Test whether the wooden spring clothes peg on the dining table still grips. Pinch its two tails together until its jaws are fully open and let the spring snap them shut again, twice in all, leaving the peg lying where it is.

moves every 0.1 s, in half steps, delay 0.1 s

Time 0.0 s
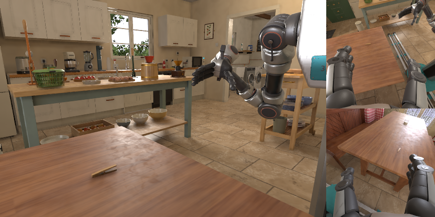C513 R542523441455545423411480540126t500425645i523574647m500574647r477574647e625557489 L553486307453547574588519544126t500576645i523426647m500426647r477426647e644512268

hold
R490500494503498501500
R471502484510496502500
R448506471516494500500
R428508459522492502500
R415508452524490503500
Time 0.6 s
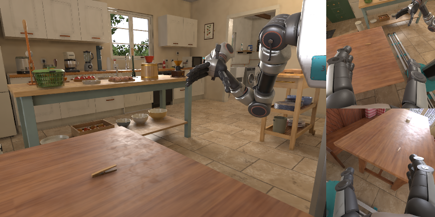C513 R534524436458552426409476535126t500425645i523574647m500574647r477574647e614556495 L553486307453547574588519544126t500576645i523426647m500426647r477426647e644512268

R410510451525490505500
R409512449525490505500
R411514448524490503500e364458514
R411514448524490503500e370452504
R410516446525490505500e378444497
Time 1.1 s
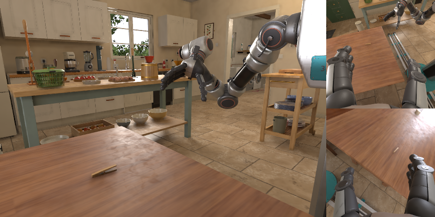C513 R510527422463567435407467519126t500425645i523574647m500574647r477574647e576547504 L553486307453548574588519544126t500576645i523426647m500426647r477426647e644512268

R410518446525490505500e384438492
R412520445525490505500e391436483
R412520445525490505500e399438472
R412522445522490504500e408444459
R413526447522490504500e417460442
